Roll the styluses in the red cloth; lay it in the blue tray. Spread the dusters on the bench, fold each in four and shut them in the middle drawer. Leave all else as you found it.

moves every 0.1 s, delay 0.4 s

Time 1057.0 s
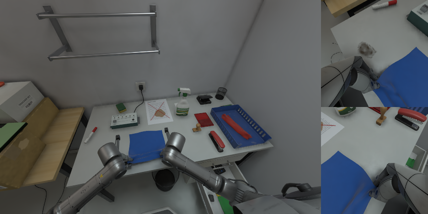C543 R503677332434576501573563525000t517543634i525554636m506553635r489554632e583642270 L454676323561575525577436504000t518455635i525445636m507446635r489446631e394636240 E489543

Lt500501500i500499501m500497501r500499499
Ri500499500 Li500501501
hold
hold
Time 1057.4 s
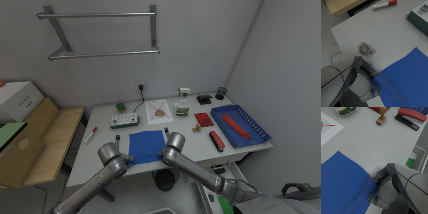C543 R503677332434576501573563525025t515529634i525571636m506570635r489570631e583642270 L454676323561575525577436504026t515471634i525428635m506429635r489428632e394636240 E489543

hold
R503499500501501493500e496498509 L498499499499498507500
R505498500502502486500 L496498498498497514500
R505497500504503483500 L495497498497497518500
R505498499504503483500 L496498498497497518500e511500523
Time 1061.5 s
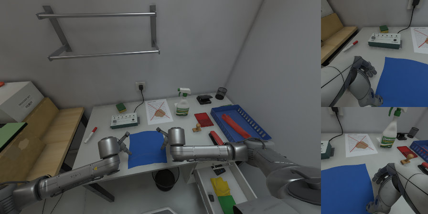C543 R506668346460592493545527585063t512511634i525590635m507591635r489591631e601615305 L448668336540591507571474435063t512489634i525410636m507410636r489409631e376613261 E489543

R495498504506485493500 L504498506504516508500
R495498504506485493500e496488513 L504498506503516508500e499488513
R494499503505484493500 L504498507503516509500e499487515
R495499504505484493500 L504499506503516509500
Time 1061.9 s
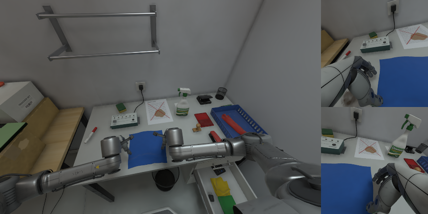C543 R504667348472596493527515595063t512511634i525590635m507591635r489591631e599612310 L450668339529596502556485419063t512489634i525410636m507410636r489409631e376610266 E489543

R495499503506484493500 L504499505503517509500
R495498503506485493500 L504499505503517509500
R495499503506485493500 L504499506503516508500
R495499504506484493500 L504499506503516508500
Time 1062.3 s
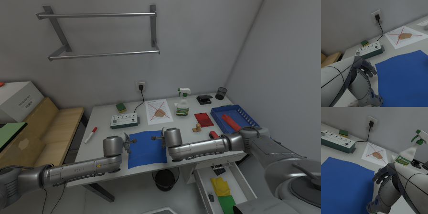C543 R503668350483599495506506600063t512511634i525590635m507591635r489591631e598607314 L451668342517598502537495407063t512489634i525410636m507410636r489409631e375605271 E489543

R496499503505485494500e497489510 L503499505503515508500e500489511
R497499502503491496500e498491508 L502499503502510505500
R499499500
hold
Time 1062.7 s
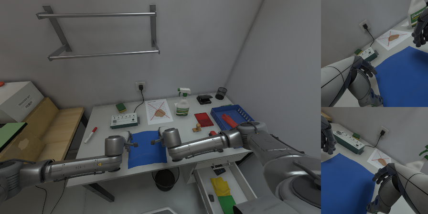C543 R501667352494600502484498599063t512511634i525590635m507591635r489591631e596604318 L452667344505600503515502401063t512489634i525410636m507410636r489409631e376602275 E489543

hold
hold
R500507499t500501500i500499500m500499500r500499500 L503506499499499500500t500499500i500501500r500501500
R500514499498501500500 L505514500498499500500
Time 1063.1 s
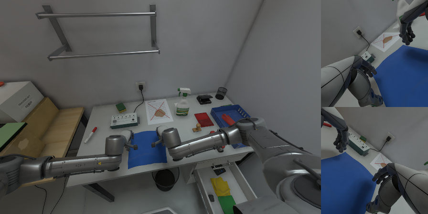C543 R500667353499600505473495596063t512511634i525590635m507591635r489591631e595601321 L452667346499600505502505400063t512489634i525410636m507410636r489409631e376599278 E489543

R501518499497502499500 L506518500498499500500
R500516499498502499500 L505516500498498500500
R500514498 L503514499
R500511498 L501511499
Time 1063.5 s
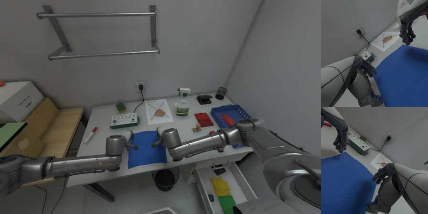C543 R500669353499600505473495596062t512512634i525590635m507590635r489591631e595601321 L453669346500600504503504400062t512489634i525410636m507410636r489410631e376599278 E489543

R501509499 L500509498
R500508499e497502500 L500508499e502501501
R500509499 L500509499
R500508500 L500508500
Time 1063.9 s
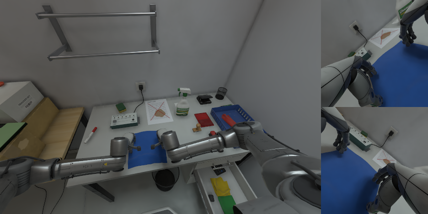C543 R500676352500600502475498597061t512512634i525590635m507590635r489590631e593605319 L454676346499600501505501400062t512488634i525411636m507410636r489410631e380603278 E489543

R500505499 L500505499
R500501499
hold
hold
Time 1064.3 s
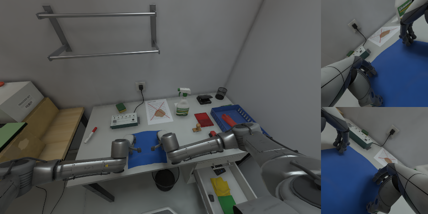C543 R500680352500600502475498597061t512512634i525590635m507590635r489590631e592606318 L454680346499600501505501400062t512488634i525411636m507410636r489410631e381605278 E489543

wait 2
R501501499 L500501499
R501502499
R500502499 L501501499
R500503499
L500501499
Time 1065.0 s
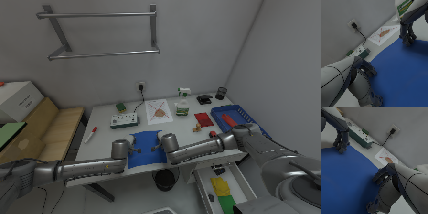C543 R500681352500600502475498597061t512512634i525590635m507590635r489590631e592607318 L454681346500600501505502400062t512488634i525411636m507410636r489410631e381606278 E489543

R500502499
hold
Rt500500499 L500501500
Lm500501500
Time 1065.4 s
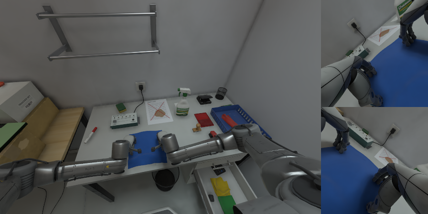C543 R500681353500600502475498597062t512512634i525590635m507590635r489590631e592607318 L455681346500600502505502400062t512488634i525411636m507410636r489410631e381606278 E489543

hold
Rt500502500i500498500m500498500r500498500 L500501499500500500500t500499500i500501500m500502500r500502500
R500502499t501506501i500495500m500495500r500495500 Lt501496500i500504500m500505500r500505500
Ri500495500 Lt501495500m500505500
R500503499i500495500m500495500r500495500 L499502499i500505500m500505500r500505500
R500503499i500495500m500495500r500495500 Lt501496500i500506500m500505500r500505500
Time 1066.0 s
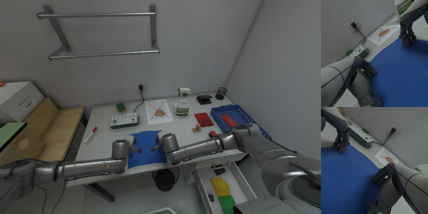C543 R500682353500600502475498597062t512511633i525590635m507590635r489590631e592607318 L454682346500600501505501400062t512489634i525411636m507410636r489410631e381606278 E489543

Ri500495500m500495500r500495500 Lt501496500m500505500r500505500
Ri500495500m500495500r500495500 Lt501495500i500506500m500505500r500505500
Rt501505500i500495500m500495500r500495500 Lt501495500i500507500m500505500r500505500
Rt501506500i500495500m500495500r500495500 Lt501495500i500507500m500505500r500505500
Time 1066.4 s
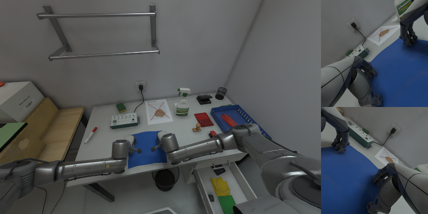C543 R500682353500600501475499597055t512512634i525584635m506584635r489584631e592607318 L454682346500600501505501400054t513486634i525415636m507416636r489416631e381606278 E489543

Ri500495500m500495500r500495500 Lt501495500i500507500m500506500r500505500
Rt501506500i500495500m500495500r500495500 Lt501495500i500507499m500505500r500505500
Rt501507500i500495500m500495500r500495500 Lt501495500i500508499m500506500r500505500
Rt501507500i500495500m500495500r500495500 L500502499t501495500i500507500m500506500r500505500
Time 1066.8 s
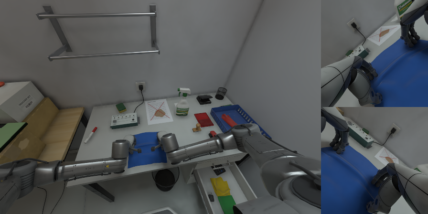C543 R500682353500600501475499597048t512513634i525578635m506578635r489578632e592607318 L454682346500600501505501400044t513482634i525422636m506422636r489422631e381606278 E489543

Rt501507500i500495500m500495500r500495500 Lt501494500i500505500m500506500r500505500
Rt501507500i500495500m500495500r500494500 Lt501494500i500505500m500506500r500505500
Rt501508500i500495500m500495500r500494500 Lt501494500i500506500m500506500r500505500
Rt501508500i500494500m500495500r500494500 Lt501494500i500505500m500506500r500505500
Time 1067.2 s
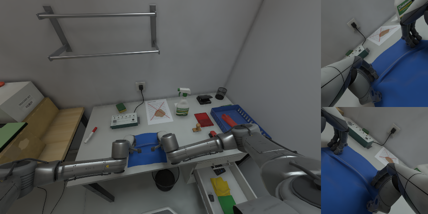C543 R500682353500600501475499597040t513515634i525572635m506571635r489571632e592607318 L454682346500600501505501400033t514479634i525431635m506429636r489429631e381606278 E489543

Rt501509500i500494500m500495500r500494500 Lt501493500i500506500m500506500r500505500
Rt501509500i500494500m500495500r500494500 Lt501493500i500506500m500506500r500505500
Rt502509500i500494500m500495500r500494500 Lt501493500i500506500m500506500r500505500
Rt502510500i500494500m500495500r500494500 Lt501493499i500506499m500506499r500505500
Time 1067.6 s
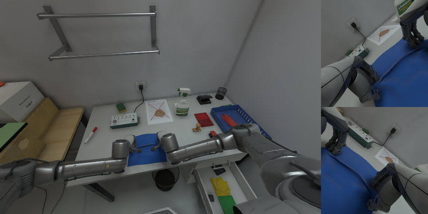C543 R500681353500600501475499597031t513518634i525566636m506565635r489564632e592607318 L455681346500600501505501400021t514474634i525437636m507436636r489435631e381606278 E489543

Rt502510500i500494500m500495500r500494500 Lt501492500i500506499m500506500r500506500
R501503500t502511500i499493499m500494500 Lt501493500m500505499r500506500
Rt502511499m500494500 Lt501493500r500505500
Rt501507498i499498499m500499499 Lt501494499i499501500
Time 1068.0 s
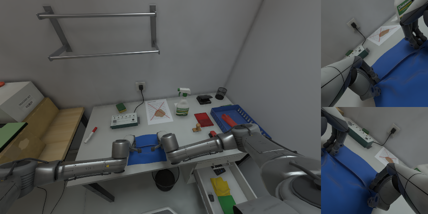C543 R500681353500600501475499597019t514523635i525559636m506559636r489557632e592607318 L455681346500600501505501400008t515468635i525444636m507443636r489441632e381606278 E489543

Rt502513497i499497499m500496498 Lt501488496i498504498m499505498
Rt502519495i499495498m500495497 L499502499t502482494i497508497m499506497
Rt502521495i499494498m499493498 Lt502481494i498508497m499507497
Rt502519495m499494498 Lt502481494
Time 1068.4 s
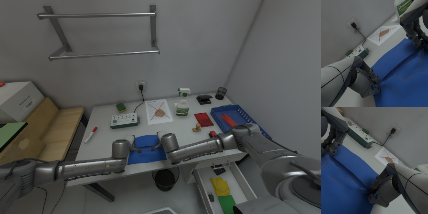C543 R500681353500600502475499597006t515530636i524550634m507554636r489552632e592607318 L455681346500600501505501400001t516464636i526448635m507447636r489448632e381606279 E489543

Rt502518495 Lt502481494
Rt502518495 L499503500t502481494
Rt502519495 Lt502481494
Rt502519495 Lt502481494
Rt502519495 Lt502481494
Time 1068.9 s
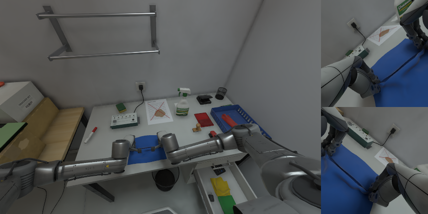C543 R500681353500600502475498597001t516534635i525549634m506553636r489552632e592607318 L455681346500600501505501400000t516464635i525450634m506448636r489449632e381606278 E489543

Rt502519494m500494497 Lt502481494
Rt502519494 L499502499t502481494
R500498499t502519494 L499498499t502481494
R501493499499501500500t502519494 L499493499500500500500t502481494
R500489499t502519494 L499488500t502481494
R501486499t502519494 L500486499t502481494
R500486499500500500500t502519494 L500486499499500500500t502481494
R500486499t502519494 L500486499t502481494
R500485502t502519494 L499485502501500500500t502482494
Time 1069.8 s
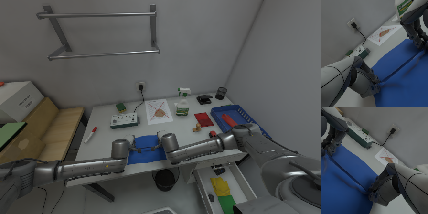C543 R500680352500600501476499597000t516534635i525549634m507553636r489552632e592607318 L454680346500600501505501400000t516463635i525450635m506448636r489449632e381605278 E489543

R499483504501500501500t502519494e501490507 L498483504502500500500t502482494e496491505
R498483505502499501500t502519494 L498482505502500500500t502482494e497490506
R499483505502499500500t502519494 L498482504502500500500t502482494e497490505
R499482506503500500500t502519494 L498482504503499500500t502482494
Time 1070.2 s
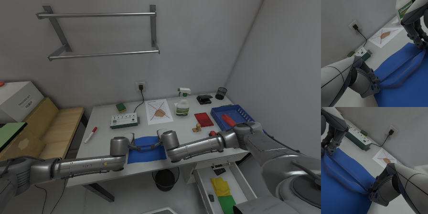C543 R500675352500600501476499597000t516534635i525549634m507553636r489552632e593605319 L454675346500600500505500400000t516463635i525449635m506447636r489449632e379603279 E489543

R499482505503500501500t502519494 L498483505t502482494
R498483505t502519494 L498483505502500501500t502482494
R499483506502499501500t502519494 L498483505503500501500t502482494
R499482506503500500500t502519494 L498482505t502482494
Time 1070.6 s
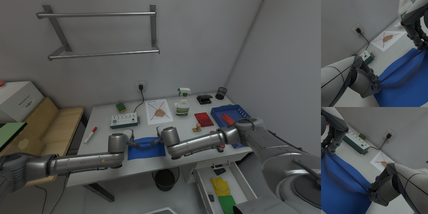C543 R500668355499600503476497597000t516534635i525549634m507553636r489552632e594601321 L454668348500600503505503400000t516463635i525449635m506447636r489449632e378599280 E489543

R499482506503500500500t502519494 L498483505503500500500t502482494
R498485509504500501500t502519494 L497485509505500500500t502482494e498493503
R497489514506499502500t502519494 L496489513506499501500t502482494
R496491517507499502500t502519494e497496504 L495490516507499501500t502482494
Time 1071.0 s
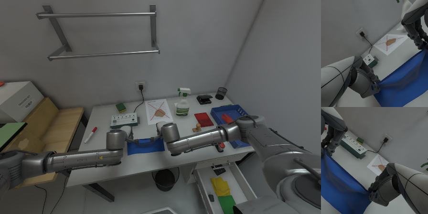C543 R499662357498600506475494597000t516534635i525549634m507553636r489552632e595598322 L453661350499600507506507400000t516463635i525449635m506447636r489449632e376597281 E489543

R496491517508499502500t502519494e497496504 L495491516507500500500t502482494
R496490517508500502500t502519494 L495490516508500500500t502482494
R497491515507500502500t502519494 L495490515507500501500t502482494
R498494509t502519494 L497494509505500501500t502482494
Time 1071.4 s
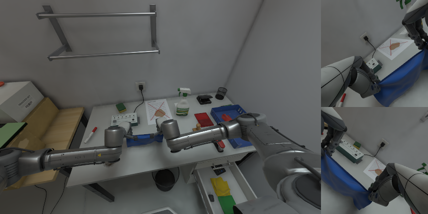C543 R498656362496599512475488596000t516534635i525549634m507553636r489552632e595597324 L452655355499599513506513401000t516463635i525449635m506447636r489449632e376594282 E489543

R500497503t502519494 L499497503t502482494
R500499500501500500500t502519494 Lt502482494
Rt502519494 Lt502482494
Rt502519494 Lt502482494
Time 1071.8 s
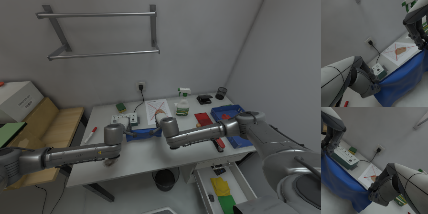C543 R496652369494597522475477594000t516534635i525549634m507553636r489552632e594595325 L450652362498598522507522403000t516463635i525449635m506447636r489449632e376594282 E489543

Rt502519494 Lt502482494
Rt502519494 Lt502482494
Rt502519494 Lt502482494
Rt502519494 Lt502482494
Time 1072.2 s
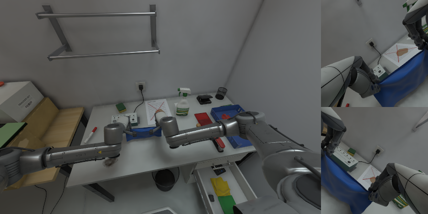C543 R496651371494597523475476594000t516534635i525549634m507553636r489552632e593596325 L449651363498597524507524403000t516463635i525449635m506447636r489449632e376594282 E489543

Rt502519494 Lt502482494
Rt502519494 Lt502482494
Rt502519494 Lt502482494
Rt502519494 Lt502482494
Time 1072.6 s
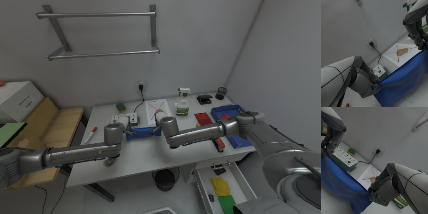C543 R496651371494597523475476594000t516534635i525549634m507553636r489552632e593596325 L449651363498597524507524403000t516463635i525449635m506447636r489449632e376594282 E489543

Rt502519494 Lt502482494
Rt502519494 Lt502482494
Rt502519494 Lt502482494
Rt502519494 Lt502482494
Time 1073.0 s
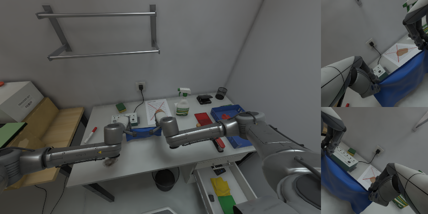C543 R496651371493597523475476594000t516534635i525549634m507553636r489552632e593596325 L449651363498597524507524403000t516463635i525449635m506447636r489449632e376594282 E489543

Rt502519494 Lt502482494
R500499502501500500500t502519494 L499499502501500500500t502482494
R499500508503500501500t502519494 L498500507503500500500t502482494
R497501512504499501500t502519494 L497501511505499500500t502482494
R497501514505499501500t502519494 L497501512505499500500t502482494e503503501
R497500513505499502500t502519494 L496501512505500500500t502482494e503502502
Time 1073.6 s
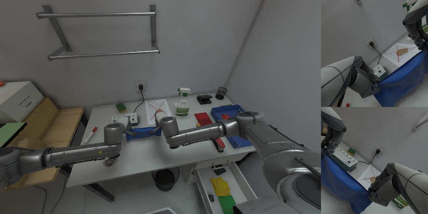C543 R496651371494597523475476594000t516534635i525549634m507553636r489552632e593596325 L449651363498597524507524403000t516463635i525449635m506447636r489449632e376594282 E489543

R497500513505500502500t502519494 L496501512505500501500t502482495e503503501
R498504506505500502500t502519494 L498504506505500500500t502482495e504508498
R500508497506500501500t502519494 L500509497505500500500t502482495e503512493
R503513489506500501500t502519494 L502513489506500500500t502482494e502515490
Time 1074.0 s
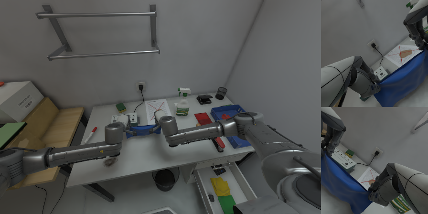C543 R495652376492596529475470592000t516534635i525549634m507553636r489552632e592597325 L448652368498595530507530405000t516463635i525449635m506447636r489449632e377596282 E489543

R503513487505500502500t502519494 L503513486506500501500t502482494
R503512486504500502500t502519494 L503512485505500501500t502482494
R503508485503500501500t502519494e502508493 L503508485503500500500t502482494
R503506484t502519494 L503506484502500500500t502482494
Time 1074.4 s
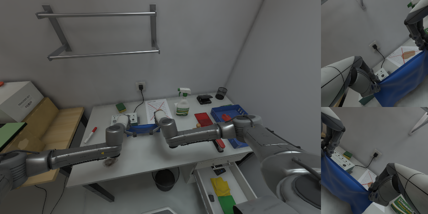C543 R494654378490593535475463590000t516534635i525549634m507553636r489552632e592599323 L447654370497593536507536407000t516462635i526449635m506447637r489449632e378598280 E489543

R503505484502500500500t502519494 L502505483502500500500t502482494
R503505483502500500500t502519494 L503505483t502482494
R503505483502499501500t502519494 L503505484502500500500t502482494
R503505484502500501500t502519494 L503505484t502482494e500506493
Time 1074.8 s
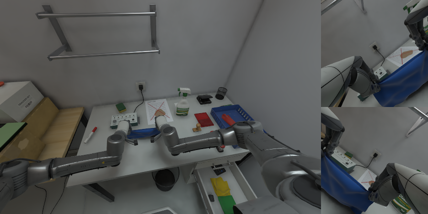C543 R495658373489591540476458588000t516534635i525549634m507553636r489552632e593604319 L449658364496591542507542409000t516462635i526448635m506447637r489449632e378604276 E489543

R503505484502500500500t502519494 L503506484502500500500t502482494e500505493
R503506483502500500500t502519494 L503506484502500500500t502482494
R503508483t502519494e503506493 L503508483502500500500t502482494
R504509482501500501500t502519494e502507493 L503509482t502482494
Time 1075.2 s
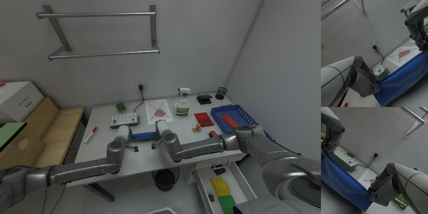C543 R496661366488590542476456587000t516534635i525549634m507553636r489552632e595608316 L450661358496590544507544411000t516462635i526448635m506447637r489449632e378607272 E489543

R504509482502500501500t502519494e502507492 L503509482501500501500t502482494
R504509483t502519494 L504509482502500500500t502482494
R504510483502500500500t502519494 L504509482502500500500t502482494
R503510483502500500500t502519494 L503510483502500500500t502482494
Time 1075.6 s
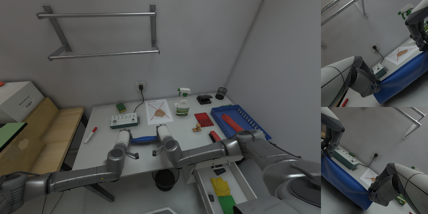C543 R498664360487589544476454586000t516534635i525549634m507553636r489552632e596611312 L451664352496589546507546412000t516462635i526448635m506447637r489449632e378610268 E489543

R503509483503500501500t502519494 L502509484503500500500t502482494
R503509484503500501500t502519494 L503509484503500500500t502482494e502507492
R503509485503500501500t502519494 L503509484503500501500t502482494e502506493
R503509485503500501500t502519494 L503509485503500501500t502482494e503507492
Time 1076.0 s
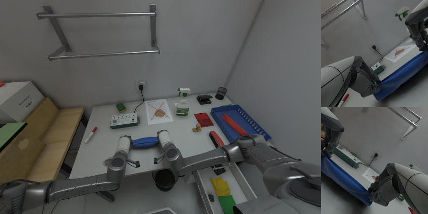C543 R499668353487587547477452584000t516534635i525549634m507553636r489552632e597614309 L452668345496588548507548413000t516462635i526448635m506447637r489449632e378614264 E489543

R503509485503500501500t502519494 L502509484503500500500t502482494e503508490
R503509483503500501500t502519494 L503509483504500500500t502482494e503508490
R504509482504500501500t502519494 L503509482504500500500t502482494
R504509481504500501500t502519494e500507491 L504509481504500501500t502482494
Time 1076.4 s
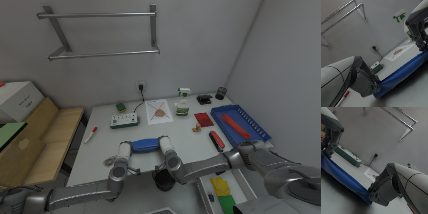C543 R500672347486585550478448582000t516534635i525549634m507553636r489552632e597618304 L453672339495585552507552415000t516462635i526448635m506447637r489449632e379617260 E489543

R504509481503500500500t502519494 L504509481503501500500t502482494
R503507486502500500500t502519494 L503507486503501500500t502482494
Rt502519494 L501503493t502482494
R500500498t502519494 Lt502482494
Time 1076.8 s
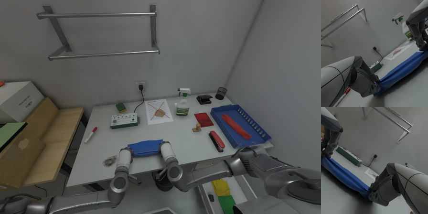C543 R501676340484583554478444580000t516534635i525549634m507553636r489552632e598622299 L454675332495583556507556418000t516462635i526448635m506447637r489449632e380621255 E489543

Rt502519494 Lt502482494
Rt502519494 Lt502482494
Rt502519494 Lt502482494
Rt502519494 Lt502482494
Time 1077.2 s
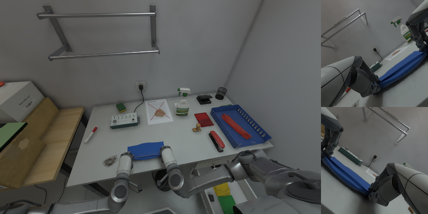C543 R502678336484581556478442578000t516534635i525549634m507553636r489552632e598624297 L455678328496581559506559420000t516462635i526448635m506447637r489449632e381623252 E489543

Rt502519494 L499499499t502482494
Rt502519494 Lt502482494
Rt502519494 Lt502482494
Rt502519494 Lt502482494
Rt502519494 Lt502482494
Rt502518495i498495498m499495498 Lt502483495m500506497r500499500
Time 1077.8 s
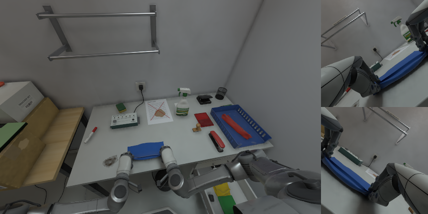C543 R502678336484581556478442578000t516534635i525549634m507553636r489552632e598624297 L455678328496581559506559419000t516462635i526448635m506447637r489449632e381623251 E489543

R501500499t501511497i500503501m499502499r500507500 Lt501491496i499499500m501498498r499493501
Rt500499498i501515502m499511500r500516500 Lt499503499i500486502m500491498r500486501
Rt499491499i501524501m500524501r500520501 Lt498512499i501478501m500481499r500475502
Rt498488500i500521500m500520500r500513500 Lt497515500i500479499r500483499
Ri499514499m500512499r500509499 Lt498510500i499487499m500487500r500490499
Ri499505500m500502499r500506499 Li499496499r500497498
Rt500499500r500504500
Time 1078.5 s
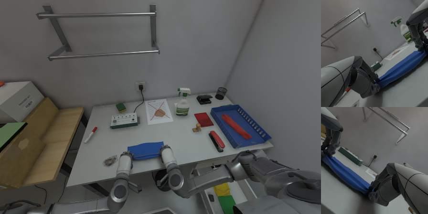C543 R502678336484581556478442578006t516537633i525557636m506560636r489562632e598624296 L455678328496581559506559419004t517462634i525441636m507441635r489439633e381623251 E489543

R500499499
hold
hold
L500499498
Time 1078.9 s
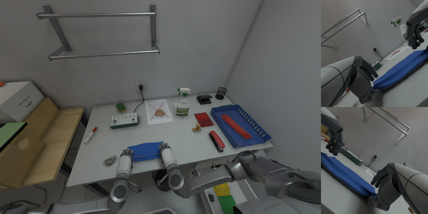C543 R502678336484581556478442578034t514526634i525575635m507576636r489575631e598624296 L455678328496581559506559419034t514475634i525424635m506425635r489424631e381623251 E489543

hold
R500499498
L501500498
R501499497 L501500497
R501499496 L501499496
R501499495 L501499496
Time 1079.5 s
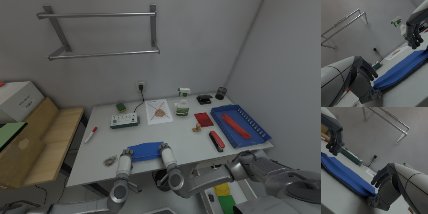C543 R502678336484581556478442578034t514525634i525576636m507576636r489576632e598624296 L455678328496581559506559419034t514475634i525425635m506424635r489423631e381623251 E489543

R501500496 L501499496
hold
hold
R500499499 L500499499
